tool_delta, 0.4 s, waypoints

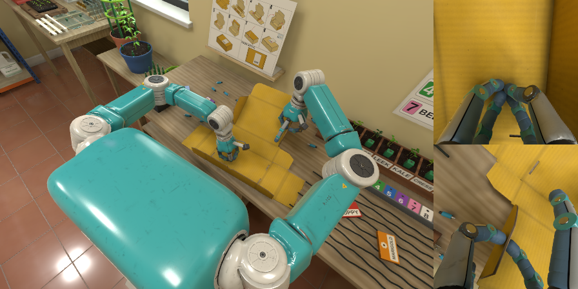R 289 597 542, -1 100 -2, -72 0 70, 2, tips 0 -9 112, 75 0 122, 0 6 112, -76 0 122. L 74 717 486, 23 97 -10, 17 -14 -97, 0, tips 0 7 124, 13 0 127, 0 -7 123, -8 0 123. Base. Camera 733, 2 79 61, 100 -3 0

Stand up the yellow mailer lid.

R504433482480516453533t500481500i512500494m500520499r488500493 L498498510500499500500t500499499i498500500m500501500r500500501
